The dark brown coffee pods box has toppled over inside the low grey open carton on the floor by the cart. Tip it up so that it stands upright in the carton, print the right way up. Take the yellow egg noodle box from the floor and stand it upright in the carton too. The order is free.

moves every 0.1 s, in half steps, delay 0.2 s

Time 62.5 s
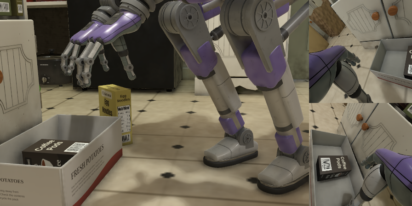C513 R449533515500600500417500444096t515488623i521606624m504606625r487607622e518443565 L473529445500600500583500556096t515512623i521394624m504394625r487393622e561465428

hold
Rt500499499i500502499
Rt500492497i500509496m500505498r500503499
Rt498485492i500516491m500514492r500510495
Rt499481488i500521487m500516489r500513491
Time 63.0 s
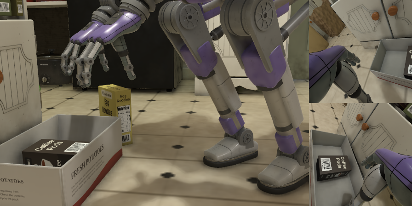C513 R449533515500600500417500444096t515488623i521606624m504606625r487607622e518443565 L473529445500600500583500556096t515512623i521394624m504394625r487393622e561465428

Rt499484487i500518485m500514488r500519485
Rt501491491m500512490r500514489
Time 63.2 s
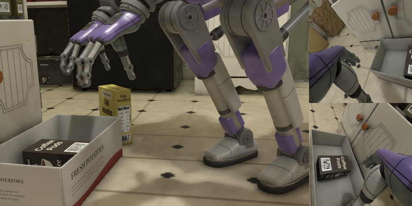C513 R449533515500600500417500444096t515480620i521612622m504613622r487611620e518443565 L473529445500600500583500556096t515512623i521394624m504394625r487393622e561465428

Rt501496495i500505493r500509492
Ri500502497
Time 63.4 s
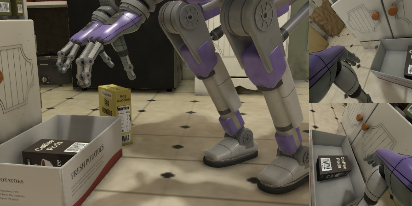C513 R449533515500600500417500444096t514468611i521625614m504623614r487622612e518443565 L473529445500600500583500556096t515512623i521394624m504394625r487393622e561465428

Rt500501500i500499501m500500501r500500501
R499502492501496502500t500506506i500493506m500493506r500493506 L510498489
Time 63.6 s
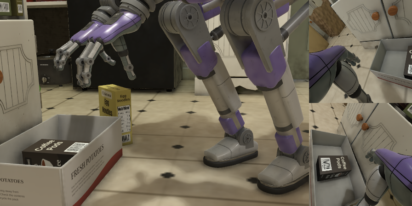C513 R449533515500600500417500444096t515464607i521630607m504630609r487629606e518443565 L473529445500600500583500556096t515512623i521394624m504394625r487393622e561465428

R496506480502488504500t500510509i500491508m500491507r500492507 L526492471e526498465
R489510465505480507500t500506504i500497501m500498500r500495504 L546488447e547496444
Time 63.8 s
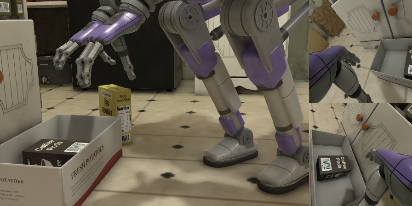C513 R449533515500600500417500444096t515464606i521630607m504630609r487630605e518443565 L473529445500600500583500556096t515512623i521394624m504394625r487393622e561465428

R485514452507472510500t500498499i500497502m500498502 L563484429e567490433
R484516444507466510500t500499500i500496503m500496504r500497503 L574482419e579484430
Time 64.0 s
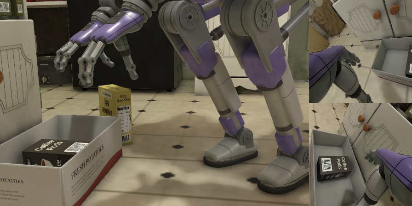C513 R449534513499600501419499441096t515470612i521624612m504624614r487624610e517443565 L475528443500600500583500556096t515512623i521394624m504394625r487393622e563465426

R485518441507464510500t500501501i500497503m500496504 L576480414e580474428
R484518444507466510500t500504502i500498502m500497502 L576480414e579466430
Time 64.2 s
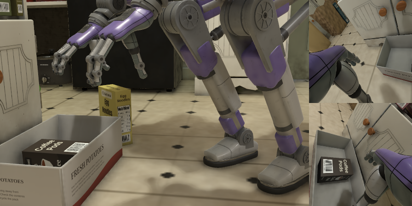C513 R447535509495600503425498434096t515471613i521623612m504624613r487623611e514445563 L481527436500600500583500556096t515512623i521394624m504394625r487393622e570464419

R486516443507468510500t500504502i500499501 L574480415e575460432
R484516444507466512500t500508504i500493503m500496501 L577482416e574452430
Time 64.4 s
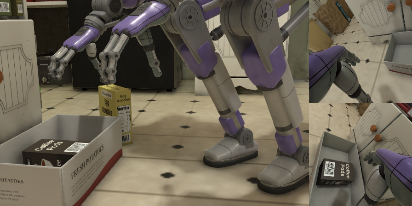C513 R445537503491600505434498424096t515471613i521620615m504621617r487621613e508446561 L489524427500600500583500556096t515512623i521394624m504394625r487393622e578461411

R486518443507466512500t500501501i500499500m500499500 L576482414e570444432
R484516444507466510500 L577480416e567434433
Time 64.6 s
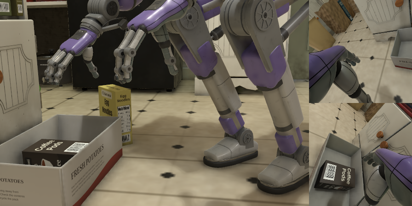C513 R444539497487599506444497417096t515474615i521619616m504620617r487620614e503448559 L496522418500600500583500556096t515512623i521394624m504394625r487393622e586457404

R484516444507466510500 L577480416
R485514450506470508500m500501500 L567482424
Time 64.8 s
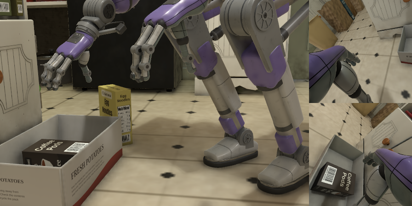C513 R442541492482598507454498411096t515477617i521615618m504618618r487620614e498449556 L504520409500600500583500556096t515512623i521394624m504394625r487393622e593452397

R490514457505474507500i500501500 L555486436
R492508473504484505500 L536490458
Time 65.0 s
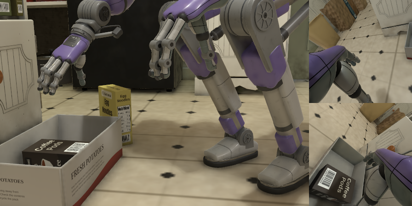C513 R440543486477597507466499406096t515475616i521618616m504619617r487620614e492450553 L512518401500600500583500556096t515512623i521394624m504394625r487393622e600444390

R497504488501494502500 L516496482
hold
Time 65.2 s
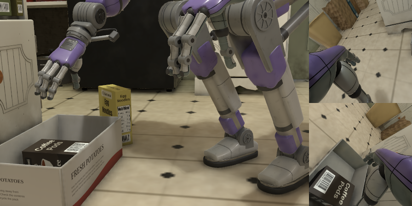C513 R439544481474596507475500403096t515475616i521619616m504619617r487620614e487450549 L518517394500600500583500556096t515512623i521394624m504394625r487393622e604438386

hold
hold
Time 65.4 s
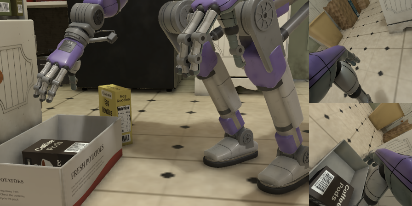C513 R438544480473596507477500403096t515475616i521619616m504619617r487620614e486450548 L520516392500600500583500556096t515512623i521394624m504394625r487393622e606435384

R502504499 L500506500e502508505
R503518501e496516502 L500520500e510530524
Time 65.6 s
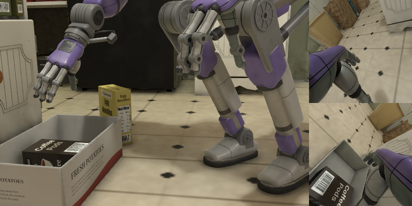C513 R438545480473596506477500403096t515475616i521619616m504619617r487620614e485450548 L520516392500600500583500556096t515512623i521394624m504394625r487393622e606435384

R503536501e492532501 L500536500e518554540
R500548500e491542500 L500548500e519566548
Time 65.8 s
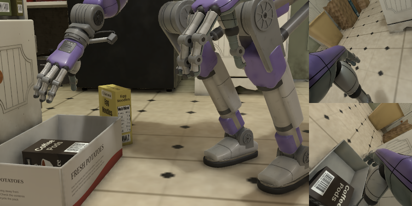C513 R438545480473596506477500403096t515475616i521619616m504619617r487620614e485450548 L520517392500600500583500556096t515512623i521394624m504394625r487393622e606436385

R499558498e493548494 L500556500e515570554
R500550500e496546495 L500550500500500500500e511562545
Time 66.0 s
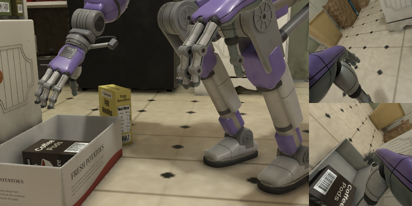C513 R439550480473596506477500403096t515475616i521619616m504619617r487620614e485453548 L520521392500600500583500556096t515512623i521394624m504394625r487393622e607441389

R500542500e497542499 L500542500e508554538
R498538501e498538501 L499538498e506550534
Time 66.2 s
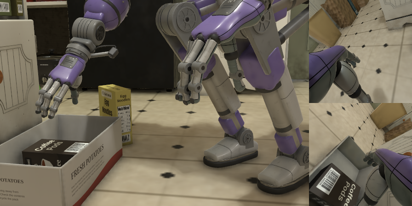C513 R438556480473596506477500403096t515475616i521619616m504619617r487620614e484458548 L520527392500600500583500556096t515512623i521394624m504394625r487393622e609448394

R497542499e496538495 L500542500e505552541
R499542498e496536495 L500542500e503550547
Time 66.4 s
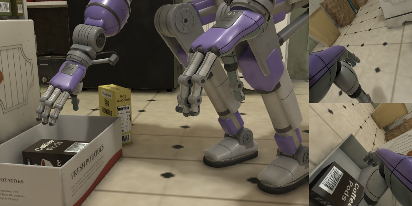C513 R438560480473596506477500403096t515475616i521619616m504619617r487620614e484462548 L520531392500600501583499556096t515512623i521394624m504394625r487393622e610454398

R499534498e497532499 L500534500498500501500e502546549
R500520500e498522501 L500522500e503536547
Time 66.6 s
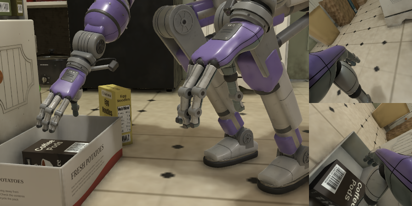C513 R438564480473596506477500403096t515475616i521619616m504619617r487620614e483466547 L520536392500600501583499556096t515512623i521394624m504394625r487393622e610459402

Re499508503 Le501518532
hold
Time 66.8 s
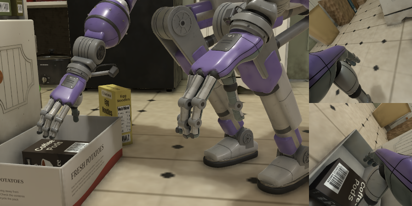C513 R438567479473596506477500403096t515475616i521619616m504619617r487620614e483470547 L520539391500600500583500556096t515512623i521394624m504394625r487393622e611464407

hold
R500502500
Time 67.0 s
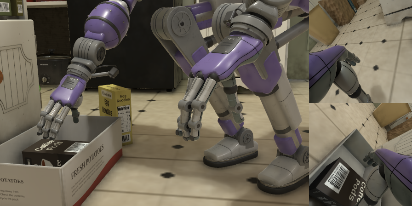C513 R438567480473596506477500403096t515475616i521619616m504619617r487620614e483471547 L520539391500600500583500556096t515512623i521394624m504394625r487393622e611466410

Rt500501501i500498502m500499501r500497501
R500508500t500504502i500499501m500499500r500496502
R498518501500498500500t500509504i500494503m500497501
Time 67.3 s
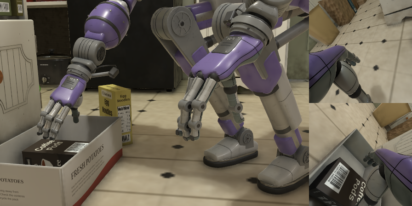C513 R438568480473596506477500403096t515475616i521619616m504619617r487620614e483471547 L520539391500600500583500556096t515512623i521394624m504394625r487393622e611466411

R496532502t500501501i500497501m500497502
R493542503t500503501i500495502m500499500
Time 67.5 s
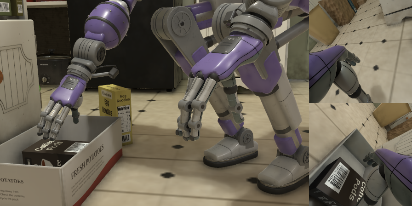C513 R438568480473596506477500403096t515476617i521618617m504619618r487618615e483471547 L520539391500600500583500556096t515512623i521394624m504394625r487393622e611466411

R495548502t500495498i500501500m500501500
R495548502t500499500i500501500m500501500
